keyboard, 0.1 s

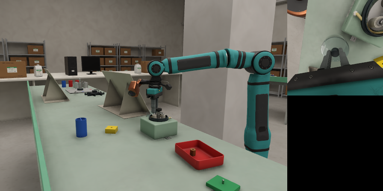R 60 269 1080, 0 100 0, -41 0 -91, 24. Camera 1248, 0 17 98, 100 0 0

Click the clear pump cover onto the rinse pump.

> r18 s4 q4 x24
